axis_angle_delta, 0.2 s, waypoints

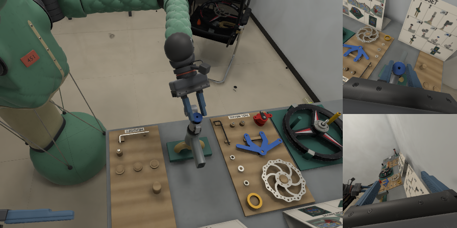R 699 -599 448, 91 33 -23, 30 -94 -16, 110. L 831 -161 236, 46 -55 -70, -77 -63 0, 34. Base. Camera 816 -568 772, -10 58 -81, 97 23 5

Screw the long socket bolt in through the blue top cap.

right position: 0.0 0.0 0.0
left position: 0.0 -0.1 -0.6; gripper: 0.0
base: 0.0 0.0 0.0
